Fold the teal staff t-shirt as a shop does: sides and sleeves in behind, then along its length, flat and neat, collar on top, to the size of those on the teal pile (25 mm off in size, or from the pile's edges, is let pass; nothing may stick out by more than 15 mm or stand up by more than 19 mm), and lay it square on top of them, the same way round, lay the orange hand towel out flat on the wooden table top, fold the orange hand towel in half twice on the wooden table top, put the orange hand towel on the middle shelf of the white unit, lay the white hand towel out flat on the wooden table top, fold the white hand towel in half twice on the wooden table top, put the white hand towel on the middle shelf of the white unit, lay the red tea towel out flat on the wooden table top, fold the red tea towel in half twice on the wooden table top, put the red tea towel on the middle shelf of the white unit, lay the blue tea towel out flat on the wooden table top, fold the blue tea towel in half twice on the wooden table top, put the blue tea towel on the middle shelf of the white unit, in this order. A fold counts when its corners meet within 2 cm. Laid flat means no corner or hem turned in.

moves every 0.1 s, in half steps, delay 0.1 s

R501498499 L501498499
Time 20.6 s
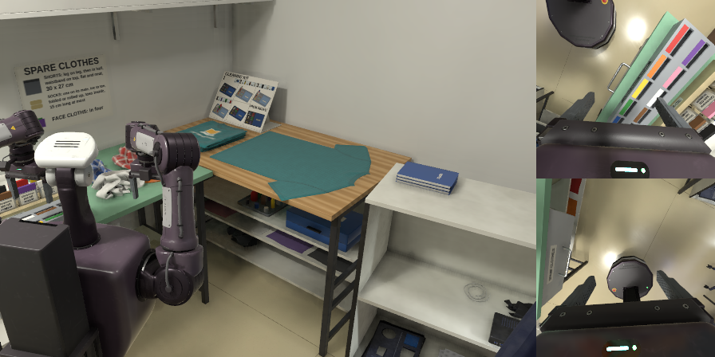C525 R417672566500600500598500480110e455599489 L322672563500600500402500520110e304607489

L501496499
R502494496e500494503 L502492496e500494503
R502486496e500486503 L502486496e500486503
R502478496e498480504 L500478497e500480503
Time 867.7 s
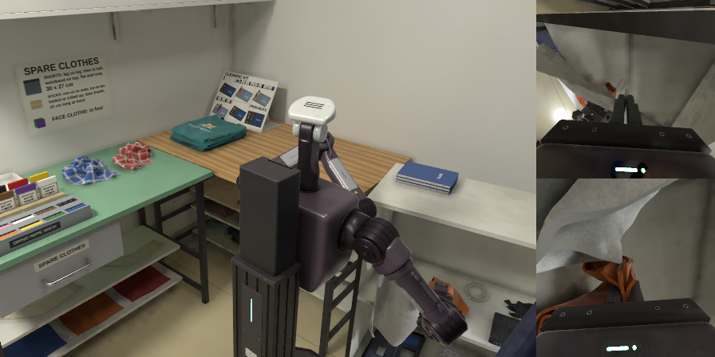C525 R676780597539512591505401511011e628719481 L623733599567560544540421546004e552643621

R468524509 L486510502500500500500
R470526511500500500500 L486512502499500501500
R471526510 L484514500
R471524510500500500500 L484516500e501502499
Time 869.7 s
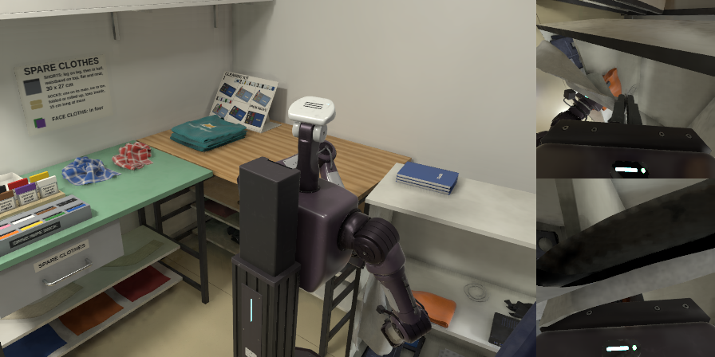C525 R653803606539517591507401515011e613732497 L612750598565563543542423548004e555653621

hold
R499498501500500500500
hold
R499496501
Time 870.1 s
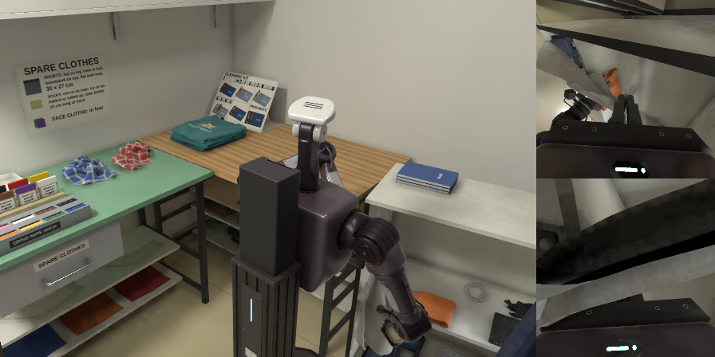C525 R653803606539517590507401516011e613732497 L612750598565563543542423548004e555653621

hold
hold
hold
hold
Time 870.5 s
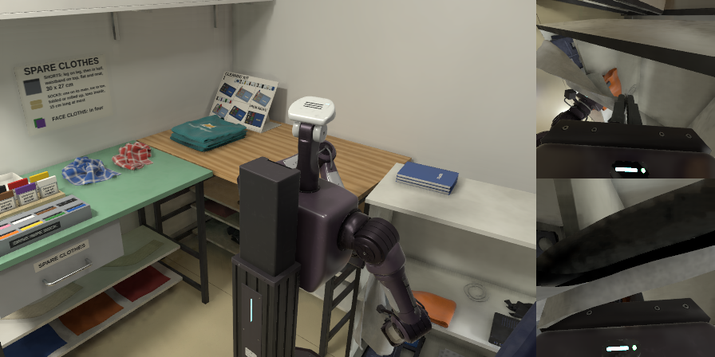C525 R653803606539517590507401516011e613732497 L612750598565563543542423548004e555653621

hold
hold
R497498500
hold
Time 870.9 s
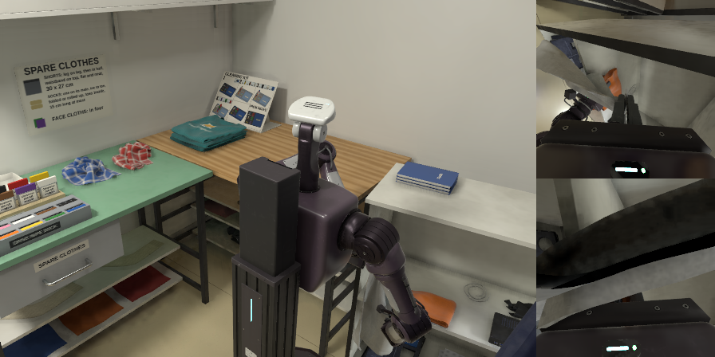C525 R653803606539517590507401516011e613732497 L612750598565563543542423548004e555653621

hold
hold
hold
hold
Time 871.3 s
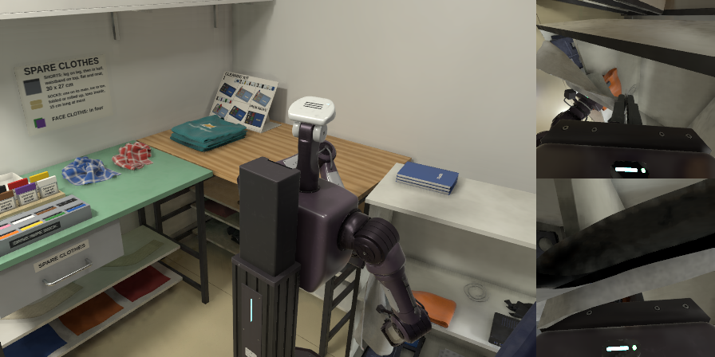C525 R653803606539517590507401516011e613732497 L612750598565563543542423548004e555653621

hold
hold
hold
hold
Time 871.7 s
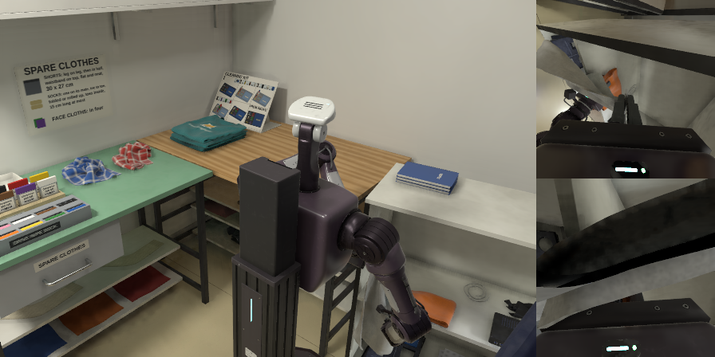C525 R653803606539517590507401516011e613732497 L612750598565563543542423548004e555653621

hold
L500494503
R499498501 L502490506
R497498503 L506484510e491480505
R496500504 L508480512e490478506
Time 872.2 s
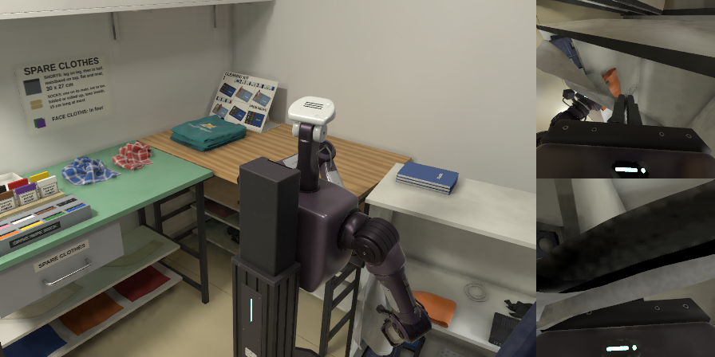C525 R653803606539517591507401516011e613732497 L614748599565562543542423548004e554651622

R494500502 L508480515e487476509
R494498502 L508480515499500499500
R494498502 L510480515
R496500504 L509480513
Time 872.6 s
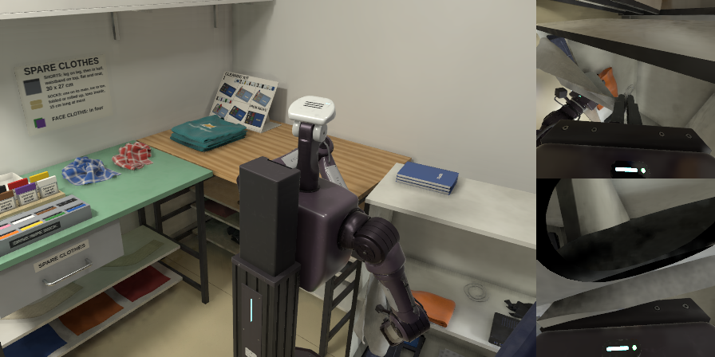C525 R652803607539517590507401516011e612732498 L616745602565563543542423548004e551647624

R496500504 L508482512
R497498503500500500515 L504488507
R497494500500500500511
R499490499500500500514 L499496501
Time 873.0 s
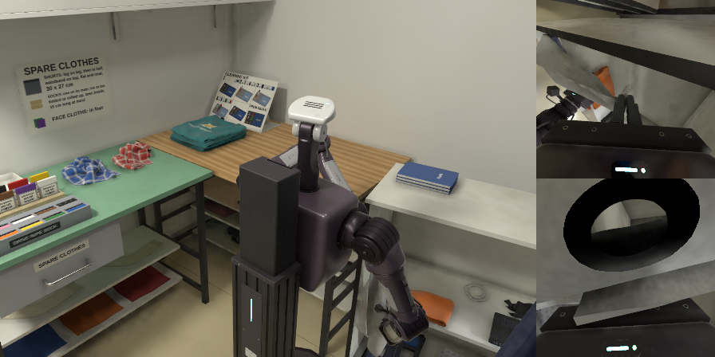C525 R652803608539517590507401516011e612732498 L617742604565563543542423548004e550645625

R497492500
R499492499
R495494491e509498495
R491498484501500499500
